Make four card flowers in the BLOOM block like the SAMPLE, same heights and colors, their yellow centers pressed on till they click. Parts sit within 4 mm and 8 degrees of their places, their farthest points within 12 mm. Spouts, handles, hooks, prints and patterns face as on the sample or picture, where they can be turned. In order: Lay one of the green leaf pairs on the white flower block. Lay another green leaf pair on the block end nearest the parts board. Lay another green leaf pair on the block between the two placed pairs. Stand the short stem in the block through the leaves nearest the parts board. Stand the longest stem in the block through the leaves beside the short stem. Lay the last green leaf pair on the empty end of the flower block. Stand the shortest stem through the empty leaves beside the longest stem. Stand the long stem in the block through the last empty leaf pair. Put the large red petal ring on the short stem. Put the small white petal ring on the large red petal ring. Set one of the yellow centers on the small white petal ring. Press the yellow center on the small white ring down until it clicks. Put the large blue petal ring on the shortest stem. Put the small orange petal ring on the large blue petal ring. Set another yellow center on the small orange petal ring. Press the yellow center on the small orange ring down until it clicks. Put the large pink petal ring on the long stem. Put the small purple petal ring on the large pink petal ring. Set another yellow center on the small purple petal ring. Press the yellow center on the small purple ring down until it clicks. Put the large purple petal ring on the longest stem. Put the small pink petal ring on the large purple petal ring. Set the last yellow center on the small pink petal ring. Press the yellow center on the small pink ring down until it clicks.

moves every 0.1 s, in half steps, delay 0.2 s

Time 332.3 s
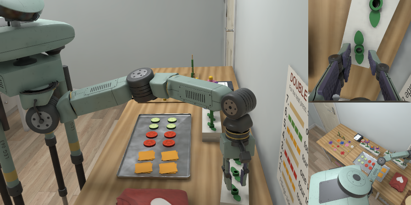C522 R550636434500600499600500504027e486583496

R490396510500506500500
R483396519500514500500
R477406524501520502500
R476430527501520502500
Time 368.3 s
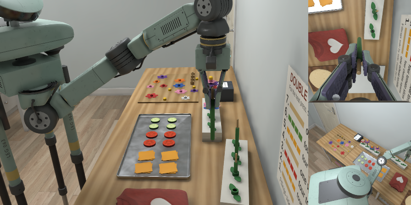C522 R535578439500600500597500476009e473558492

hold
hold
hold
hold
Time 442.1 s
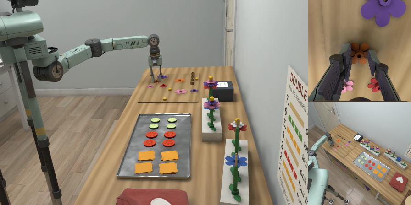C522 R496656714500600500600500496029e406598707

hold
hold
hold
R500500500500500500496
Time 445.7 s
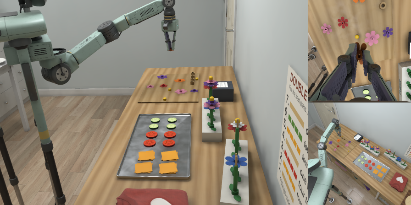C522 R526598669500600500591500459010e446570664

B526473423
B527473422
B527472421
R500500500499500498500 B527472420
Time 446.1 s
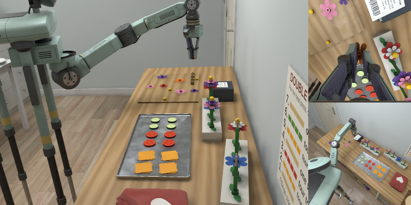C522 R551598615500600500580500440010e471570628

B526473423
B526474424
B525475427
B523476433
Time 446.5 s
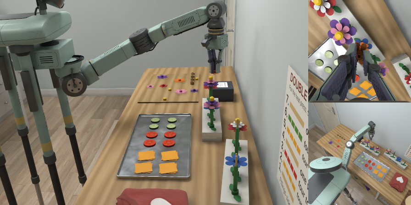C522 R562598562500600500566500425010e485570596

B520479441
B518482447
B516485454
B513488463
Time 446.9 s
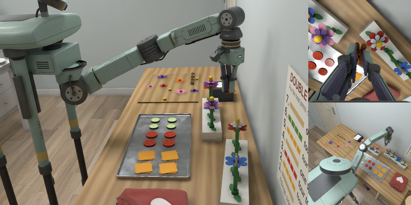C522 R562598502500600500547500412010e495570549

B510491473
B506494482
hold
hold
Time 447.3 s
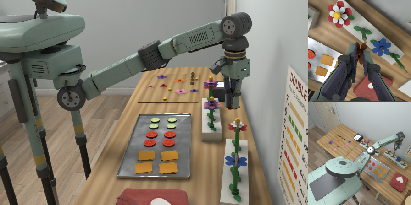C522 R558598475500600500538500408010e496570531

R499498503
hold
hold
hold
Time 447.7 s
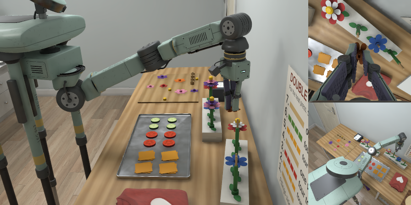C522 R557598474500600499538499407010e496570532

hold
R495516487
R487534473500502500500
R484558467
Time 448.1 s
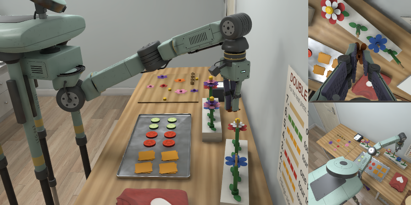C522 R557598474500600500537500407010e496570532

R486574471
R491578480
R495576487
R497560495
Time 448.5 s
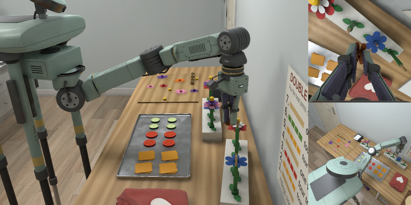C522 R554612467500600500537500407010e499577534

R498542496
R499520498
hold
hold
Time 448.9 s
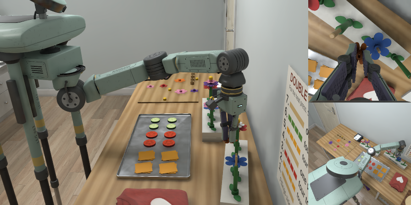C522 R554623466500600500537500407010e500582536

hold
hold
R506502474500502500500
R512504450
R511512444
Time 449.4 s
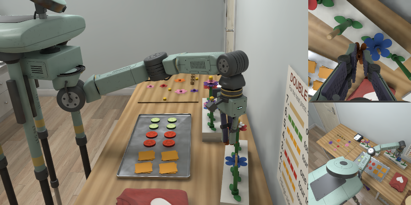C522 R554623464500600499536499407010e500582534

R507516459
R505512479
R502504492
hold
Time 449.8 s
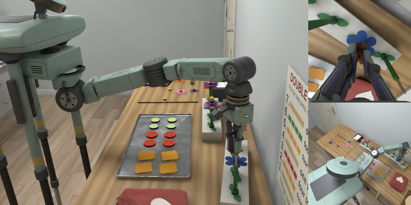C522 R556626455500600500536500407010e499583523

hold
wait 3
R500504500
R500508500
R500510500
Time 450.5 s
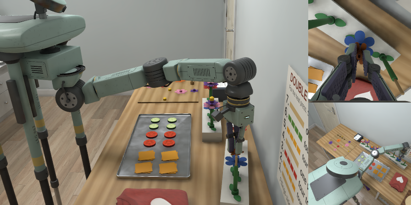C522 R556626455500600500536499407010e499583523

R500510500
hold
hold
hold
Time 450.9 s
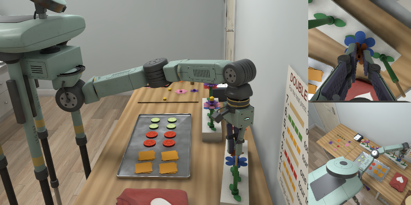C522 R556627455500600499536499407010e500584523

R500508500
hold
hold
hold
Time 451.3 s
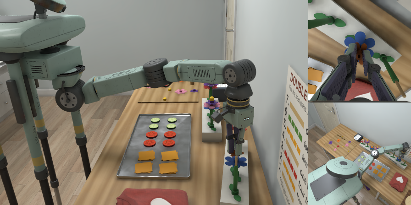C522 R556627455500600499536499407011e500584524

R500500500500502500500
hold
hold
hold
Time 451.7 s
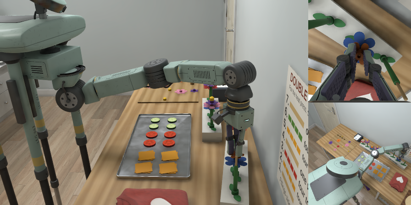C522 R556628455500600500535500406013e500584524

R500504500
R500510500
R500512500
R500510500
R500510500
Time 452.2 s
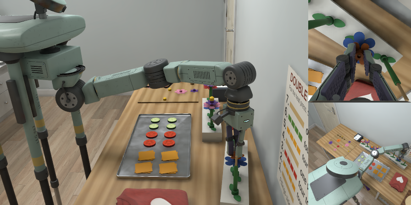C522 R556629455500600500535500406013e500585524

R500510500
hold
R500502500500500500513
hold
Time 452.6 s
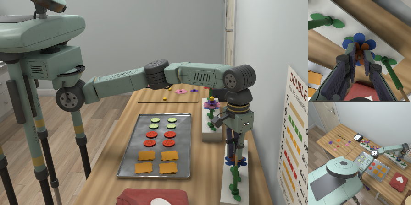C522 R556631455500600500535500406014e500586524

hold
hold
hold
hold
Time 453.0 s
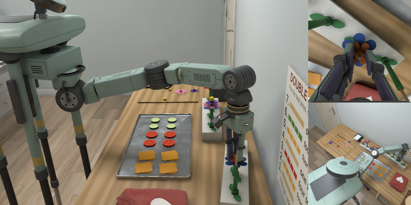C522 R556632455500600500535500406027e500586524

hold
hold
R498470508500498500504
R493442520
R481440553500494500500
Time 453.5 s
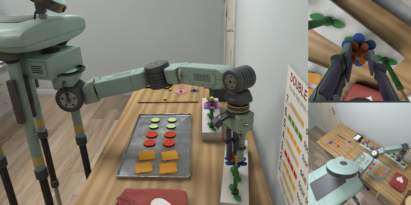C522 R556631455500600500535500406027e500585525

R471458584500490500500
R465482603500488500500
R462498610501488502500
R461510608501486502500
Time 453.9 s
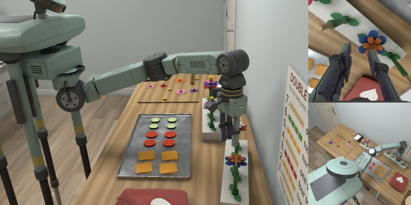C522 R552621465501600500539499408031e500580536

R462516610501486502500
R463516607499488503500
R461516608499488503500
R463516607501486502500
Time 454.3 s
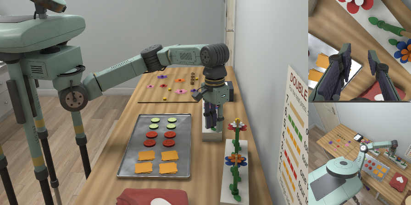C522 R544622488501600500548499412031e496580563

R462516610502486504500
R462516610502486504500
R463516607501488502500
R461516608501488502500
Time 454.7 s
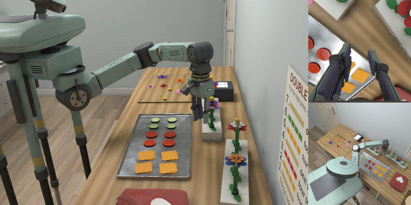C522 R536625511501600500556499417031e487582585

R463514607499488503500e424500578
R464516609499486503500e412484573
R465514608501486502500e414488563
R467514607501488502500e418508558
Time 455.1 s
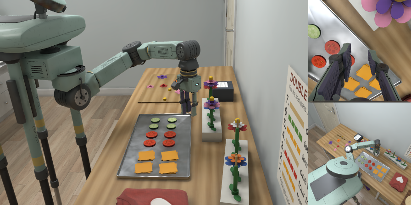C522 R528628534500600500563500423031e472584603

R473514608500488500500
R477516613500486500500
R482516613501486502500
R488516611503488501500
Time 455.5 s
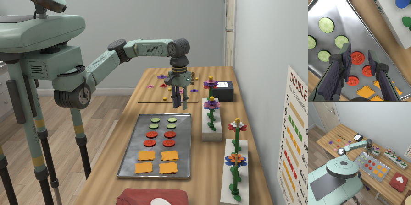C522 R521631557500600499571499429031e453584616

R492514611503488501500
R495514612500486500500
R495514612500486500500
R496516614502488499500
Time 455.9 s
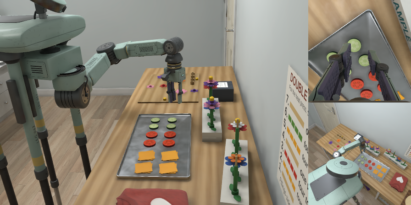C522 R518635584500600500578500437031e436589624

R497514611503488501500
R498514613503488501500
R499514615502486499500
R498514613500486500500
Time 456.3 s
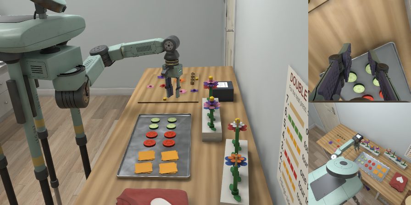C522 R517638608500600500584500445031e429592626

R498514613500486500500
R498516608502488499500
R497516611502488499500
R499514615502488499500
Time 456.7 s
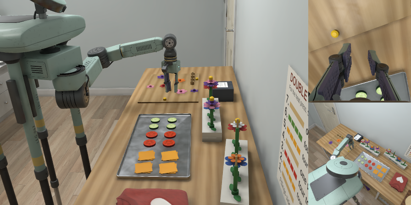C522 R516641633500600499589500454031e427594627

R500514612503488501500
R500518609503488501500
R499520603502488499500
R499524582504490498500
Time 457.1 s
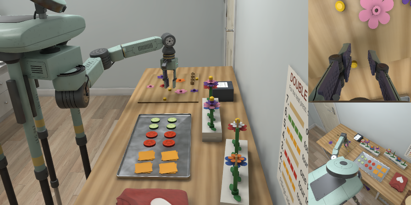C522 R515644654500600499592500461031e430595626

R502522554504494498500
R503514526
hold
hold
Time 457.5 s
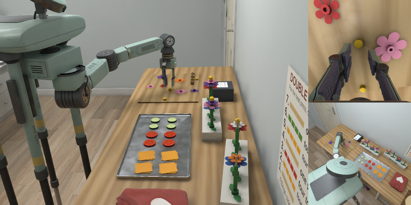C522 R514649672500600499595500467031e438597625

hold
hold
hold
hold
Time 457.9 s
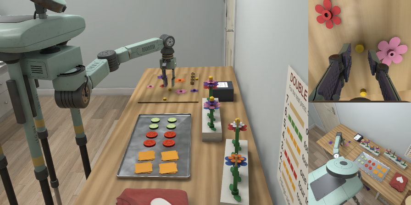C522 R515649673500600500595500467031e439597624

R502516504
R503530505
R502534504
R501526502
R500516500
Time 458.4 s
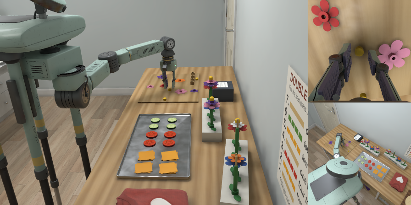C522 R515653674500600500595500467031e439599624

hold
hold
R500498500500500500478
hold
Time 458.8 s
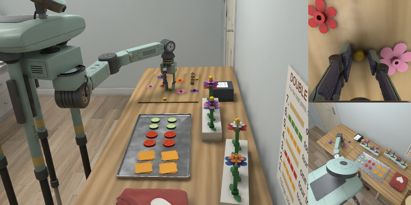C522 R515656674500600500595500467031e439601625

hold
hold
hold
hold
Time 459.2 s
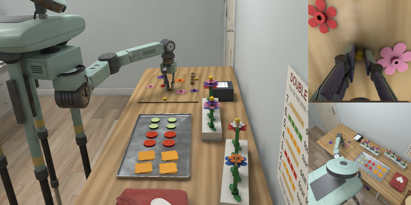C522 R515656674500600500595500467016e439601625

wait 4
R500502500
hold
hold
R500482479
R501464456
R503460426
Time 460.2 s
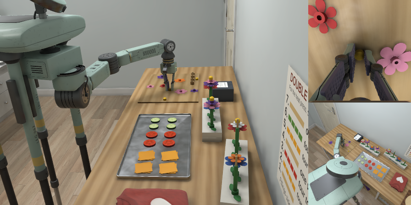C522 R515656673500600500595500468016e438600625

R502470403
R503476393
R502478387
R502480387
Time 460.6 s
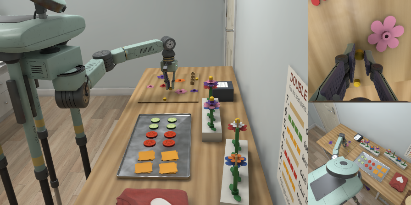C522 R516648656501600501595500467016e429596627

R503480389
R504480386
R505480388
R504480391
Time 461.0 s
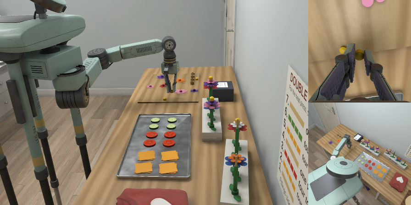C522 R516644632501600501595500467016e426594627

R505480388
R505480388e528492494
R504480386
R504480386
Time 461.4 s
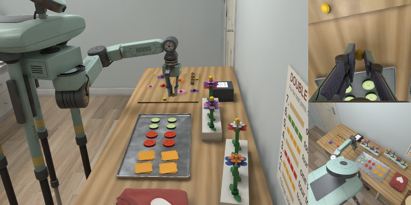C522 R517640612501600501595500468016e428591626

R504480391
R507480387498500501500
R508480389
R511480391
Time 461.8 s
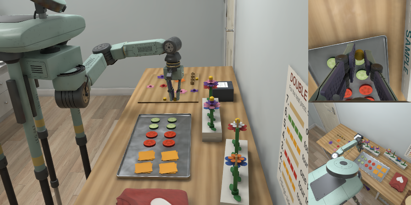C522 R518636588500600501595500467016e436588624

R516480391
R523480392
R527480392
R529480395
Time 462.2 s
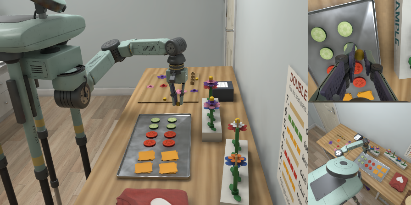C522 R520632564500600501595500468016e449583618

R534480395
R536482396
R538482395
R537480398
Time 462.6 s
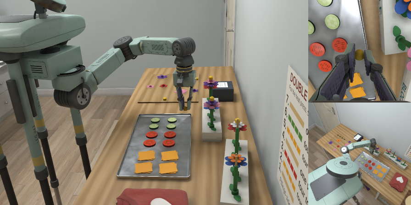C522 R528627538500600500595501468016e470578603

R537478398
R538480395
R537482398
R537480398
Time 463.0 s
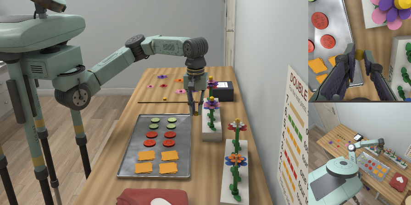C522 R535623519499600500595501468016e481575590

R538480395
R540480394
R538482399
R537484398
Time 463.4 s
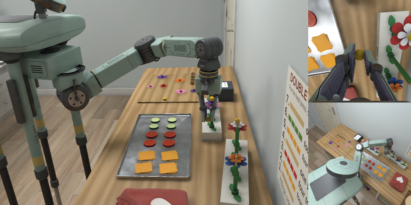C522 R543619496499600500595501468016e492573569

R537488398
R537504398
R533524411
R525538441
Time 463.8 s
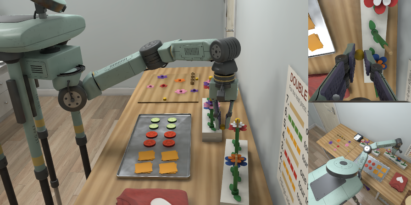C522 R552615471499600500595501468016e498574537

R514544472
R507530492
hold
hold
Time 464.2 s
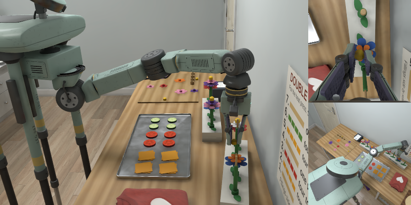C522 R556622460500600500595500468016e499578528

hold
R503500501
R502500499
R500504487
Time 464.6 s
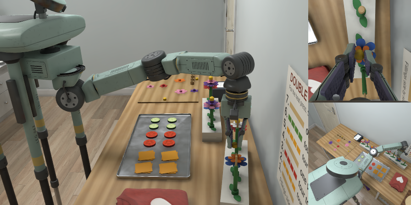C522 R556623460500600500595500468016e499579528

R500506475
R501512477
R500514484
R501512493
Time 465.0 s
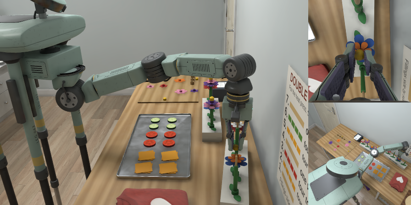C522 R556624456500600500595500467016e498580524

R501510497
R500512500
R501514502
R501510502
